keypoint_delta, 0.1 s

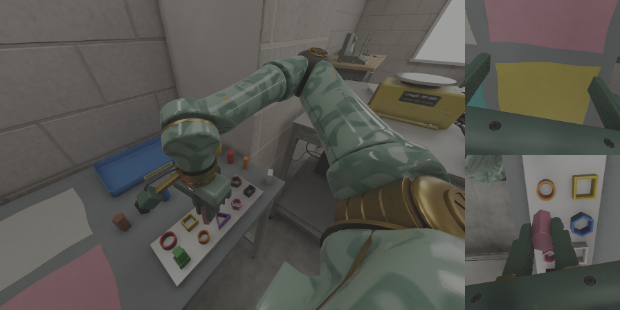R -61 323 191, 0 100 -1, -84 0 54, 20. L -442 279 -58, 1 100 -1, 61 -1 -79, 110. Base. Camera 459, 0 63 77, 100 0 0

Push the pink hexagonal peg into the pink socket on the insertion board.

R528501535486499512521499493 L500500500501500500501500500 B500500500
